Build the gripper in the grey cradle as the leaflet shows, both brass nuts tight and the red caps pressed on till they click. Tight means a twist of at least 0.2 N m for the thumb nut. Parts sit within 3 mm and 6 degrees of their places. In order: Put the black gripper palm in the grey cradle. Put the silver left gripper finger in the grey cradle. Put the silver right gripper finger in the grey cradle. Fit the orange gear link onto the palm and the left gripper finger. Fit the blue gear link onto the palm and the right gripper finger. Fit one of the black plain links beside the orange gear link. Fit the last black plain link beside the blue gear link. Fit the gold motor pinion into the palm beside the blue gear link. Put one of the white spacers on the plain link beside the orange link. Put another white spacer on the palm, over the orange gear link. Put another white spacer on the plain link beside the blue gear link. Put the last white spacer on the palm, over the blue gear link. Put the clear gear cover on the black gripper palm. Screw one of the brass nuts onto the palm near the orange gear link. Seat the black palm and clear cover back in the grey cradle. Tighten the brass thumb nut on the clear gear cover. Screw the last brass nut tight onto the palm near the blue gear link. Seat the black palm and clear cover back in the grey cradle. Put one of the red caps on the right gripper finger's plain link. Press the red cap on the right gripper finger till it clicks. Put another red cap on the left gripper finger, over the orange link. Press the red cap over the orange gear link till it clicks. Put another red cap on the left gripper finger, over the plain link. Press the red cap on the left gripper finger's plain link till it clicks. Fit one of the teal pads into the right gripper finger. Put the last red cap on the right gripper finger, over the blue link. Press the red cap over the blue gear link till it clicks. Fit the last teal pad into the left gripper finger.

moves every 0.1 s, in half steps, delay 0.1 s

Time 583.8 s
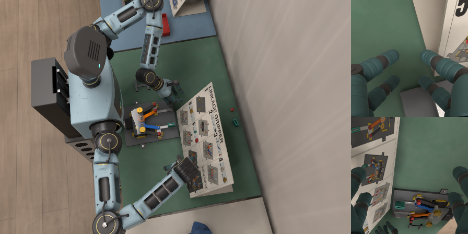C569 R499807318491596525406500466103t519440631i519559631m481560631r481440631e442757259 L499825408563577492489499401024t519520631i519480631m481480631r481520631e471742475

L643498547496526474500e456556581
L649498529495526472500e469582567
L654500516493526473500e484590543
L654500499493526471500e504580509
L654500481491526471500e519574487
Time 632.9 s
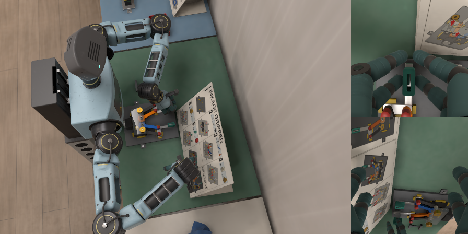C569 R499807317491596525406500466103t519440631i519559631m481560631r481440631e442756259 L488826395540591510520502402005t519511630i519490630m481485631r481514631e477772466

L496506501
hold
hold
L499504502
hold
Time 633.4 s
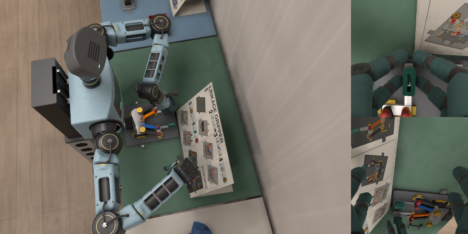C569 R499807317491596525406500466103t519440631i519559631m481560631r481440631e442756259 L488827395540591510520502402005t519511630i519490630m481485631r481514631e477772466

hold
L499500502
L499498502
L499496502500500498500
L499496502
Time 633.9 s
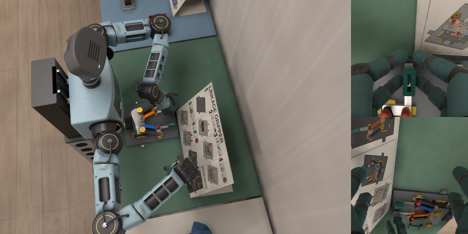C569 R499807317491596525406500466103t519440631i519559631m481560631r481440631e442756259 L488827395539591510520502402005t519511630i519490630m481486631r481514631e477772466

L499494502498500499500
hold
L497494503
hold
hold
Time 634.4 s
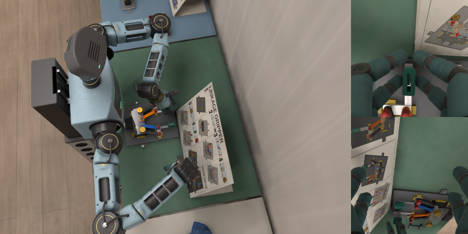C569 R499807317491596525406500466103t519440631i519559631m481560631r481440631e442756259 L489827395540591509520501402005t519511630i519490630m481485631r481514631e476772466

hold
L499502502
L499504502
L499508502
L498508500
hold
